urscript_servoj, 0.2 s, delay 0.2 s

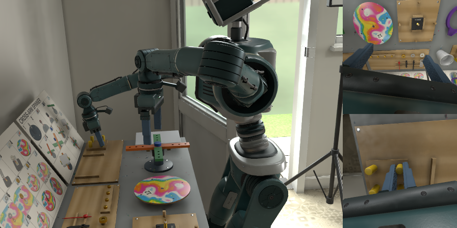R joints 72 31 -87 43 84 -89 2, 545 -340 859, -25 -5 -97, -18 98 0, 14. L joints 138 60 -124 133 -67 82 -131, 318 229 1108, 0 0 -100, 27 96 0, 110. Torso joints 454. Base. Camera 321 1279 1507, -5 -95 -31, -100 7 -3
servoj([1.2516, 0.5415, -1.5164, 0.7479, 1.4732, -1.5565, 0.0345]) # right
rq_move(221) # right
servoj([2.4155, 1.0465, -2.1668, 2.3135, -1.1696, 1.4361, -2.2942]) # left
rq_move(0) # left
set_torso([0.454])
set_base([0.000, 0.000, 0.0000])

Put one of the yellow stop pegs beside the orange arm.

servoj([1.3151, 0.6201, -1.5402, 0.9119, 1.5086, -1.6095, 0.1181]) # right
rq_move(255) # right
servoj([2.4148, 1.0460, -2.1671, 2.3137, -1.1705, 1.4352, -2.2936]) # left
